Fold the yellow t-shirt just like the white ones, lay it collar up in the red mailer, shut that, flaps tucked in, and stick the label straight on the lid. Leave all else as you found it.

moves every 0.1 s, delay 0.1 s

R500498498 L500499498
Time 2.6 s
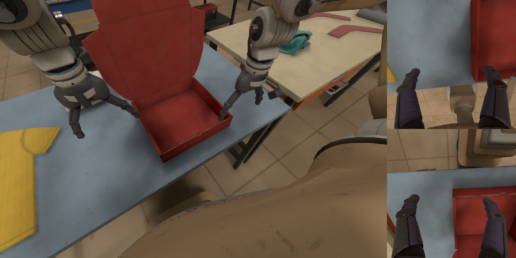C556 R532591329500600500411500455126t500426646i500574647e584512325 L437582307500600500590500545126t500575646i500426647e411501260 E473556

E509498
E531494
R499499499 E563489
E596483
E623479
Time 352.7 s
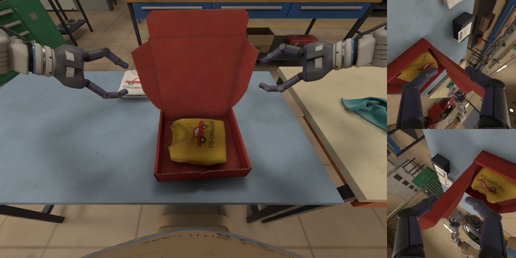C552 R547561348427554543499562421055t500464646i500536647e624518265 L444562344565557550503432574055t500536646i500465647e363517264 E500552

R498498499502495497500 L506497505495497493500i500501500
R498498499502496498500 L506497505495497494500i500500499
L504498502497498496500i500499500
R500498499501499499500 Li500499500
hold
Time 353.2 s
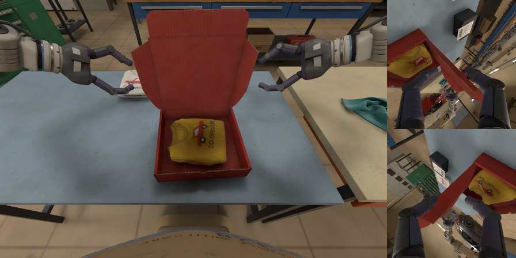C552 R546561348427555540505563423054t500464646i500535647e623517267 L447561345568555549495437577054t500536646i500465647e364517266 E500552

R500499499500500500500
R498499498 L501499499
R490498494 L510498497
R482497490 L519497495
R485498490 L515498493
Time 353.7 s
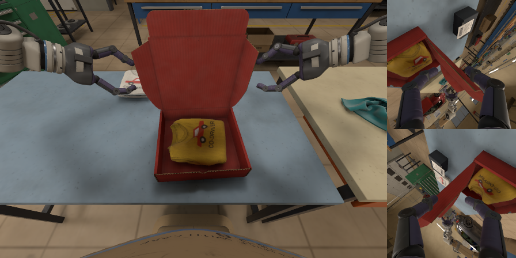C552 R542561346427555540505563423054t500464646i500535647e622516267 L451561345568555549495437577054t500536646i500465647e365516268 E500552

R492498493 L507499492
R496498495 L503498493
R497498495 L503498493
R497499496 L503499493
R497499496 L503499493
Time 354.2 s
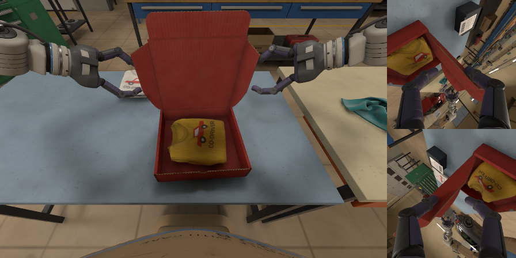C552 R539561343427555540505563423054t500464646i500535647e622516267 L454561341568555549495437577054t500536646i500465647e365516268 E500552

R497499496 L504498493
R497498496 L505498494
R496498496 L505499494
R496499496 L506499494
R496499497 L506498495e504495503
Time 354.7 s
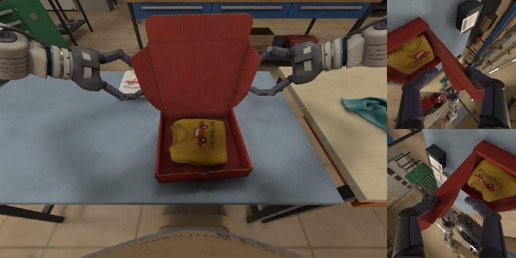C552 R537561342427555540505563423054t500464646i500535647e622516267 L456561339568555549495437577054t500536646i500465647e366516268 E500552

R496498497 L506498495
R496498497 L506499495
R495499497 L506499496
R495499497 L506499496t500499500
R496498497 L506499497
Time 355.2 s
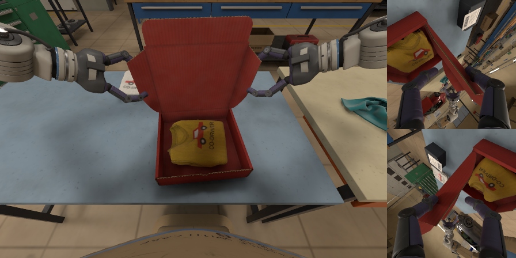C552 R535561341427555540505563423054t500464646i500535647e622516268 L459561337568555549495437577054t500536646i500465647e367514269 E500552

R496498498 L506498497
R495499498 L507498497
R495499498 L507499498
R496499498 L506499499
L504498499
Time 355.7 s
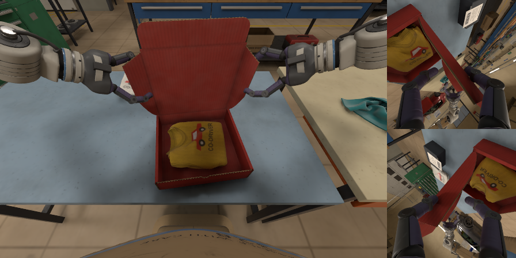C552 R533561341427555540505563423054t500464646i500535647e621515269 L463561336568555549495437577054t500535646i500465647e369513271 E500552

hold
R499498499
hold
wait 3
R502498502t500491500i500508500 L498499502t500509500i500492500
R504497505t500482500i500515500 L496499505t500519499i500485500
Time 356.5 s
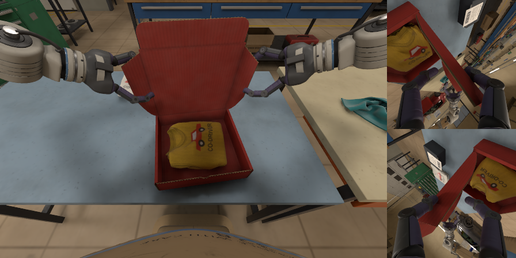C552 R533561341427555540505563423057t500463646i500536647e621515269 L463561337568555549495437577056t500537646i500464647e369513272 E500552

R506496505t500485500 L494499505t500515500
R507495504t500493500 L493498504t500507500
R509494502 L491498501
R511494501i500501500 L490499500
R514493500 L487499500
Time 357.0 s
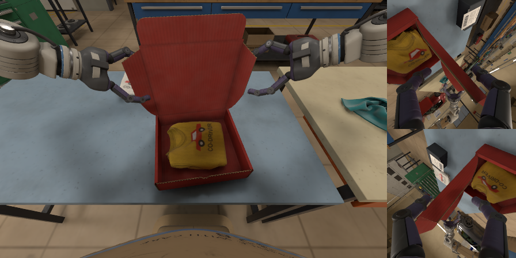C552 R537559344427555540505563423084t500449646i500550647e621515268 L459561339568555549495437577084t500551646i500450647e367514270 E500552

R515493500 L486499499
R514492500 L485498499
R513491500 L484499499
R511490500 L484499499
R509488501e499493498 L485499498e495501492
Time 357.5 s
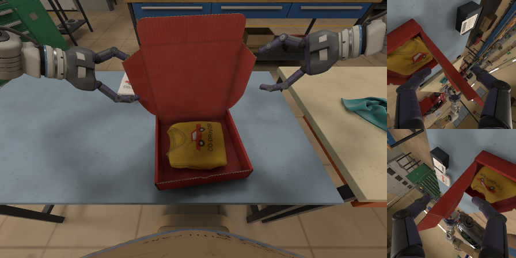C552 R545555344427555540505563423084t500449646i500550647e624515264 L450561339568555549495437577084t500551646i500450647e363517265 E500552

R507488501 L486499498
R506486501 L485499497
R505486501 L485499496
R504485501 L486498495
R503484501 L487498494
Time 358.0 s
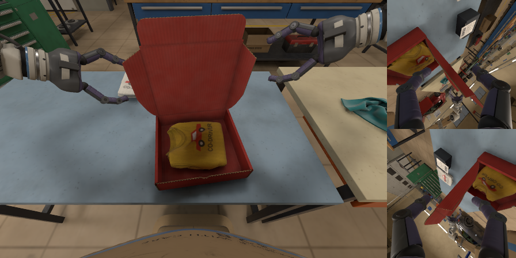C552 R548548345427555540505563423084t500449646i500550647e623512263 L443561338568555549495437577084t500551646i500450647e359520259 E500552

R504484501 L487499494
R503484501 L488499494
R502485501 L489499494
R502485500 L490499494
R502486500 L491498494
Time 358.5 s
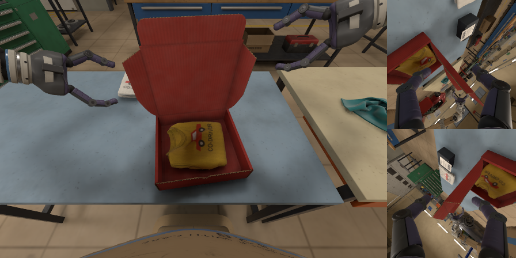C552 R550540347427555540505563423084t500449646i500550647e622509263 L436561335568555549495437577084t500551646i500450647e356523254 E500552

R501487500 L492498494
R500488501 L493499495
R500492500 L496499497
hold
hold
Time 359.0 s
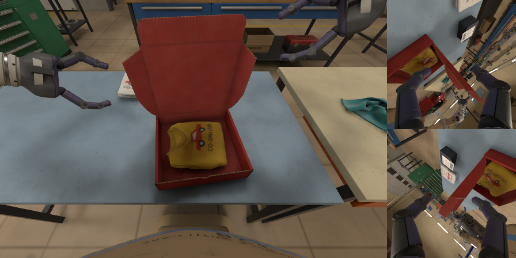C552 R550536347427555540505563423084t500449646i500550647e621507263 L433561334568555549495437577084t500551646i500450647e355525251 E500552

hold
hold
hold
R501499499
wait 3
R498495499498500499500t500503500i500496500 L501497498498498499500t500496500i500504500
R496491500495500499500t500510500i500486500 L502495498497497499500t500490500i500513500
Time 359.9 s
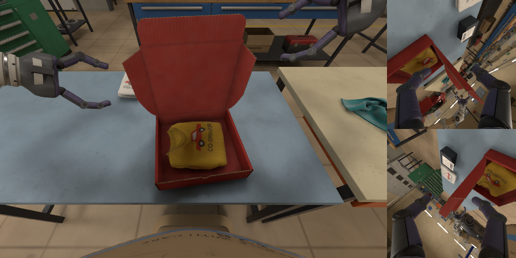C552 R550535347427557539506562421081t500451646i500548647e620507264 L433561334567555549493438578080t500549646i500452647e355524251 E500552

R493489501494500499500t500505500i500495500 L503494498496496498500t500498500i500501500
R492489502493499498500i500496500 L503494499495495498500t500492500i500511500
R491489501492499498500t500499500 L503493499494495498500t500501500i500501500
R489489501492500498500i500497500 L504492498494494498500t500499500i500504500
R488489502491500498500t500503500 L505492497493494497500t500499500i500503500
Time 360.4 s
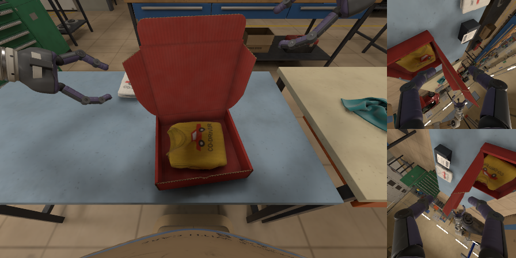C552 R545530349429564530508549413069t500455646i500541647e611500270 L435558333564558550483447583067t500544646i500460647e356522253 E500552

R487490502491499498500t500505500i500495500 L505492497493494497500t500492499i500511499
R485491502490499497500i500496500 L505492498493493497500t500496500i500503500
R484492502490499497500t500505500i500495500 L505492498492493497500t500495500i500503500
R483493501490499498500t500505500i500495500 L505491498492493497500t500498500i500502500
R482495501489500498500t500505500i500495500 L506490497492493497500t500492499i500512498e506487505
